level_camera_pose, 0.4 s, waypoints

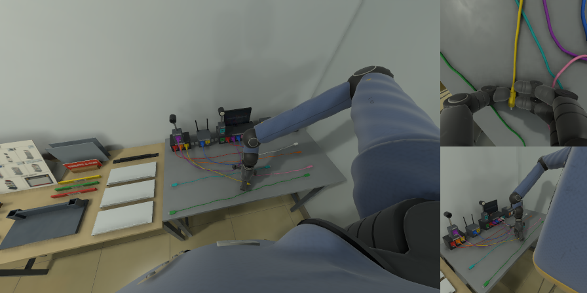R 150 835 403, 3 100 -4, 35 2 94, 7, tips 0 -17 159, 15 10 159, -15 14 160. Base. Head -12 50. Camera 1617, 0 77 64, 100 0 0
R537709351503600496535502594007t500500500i500500500m500500500 B500500500 E500500

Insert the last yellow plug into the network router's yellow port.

R537706351503600496541502591000t500522487i500485490m500482490
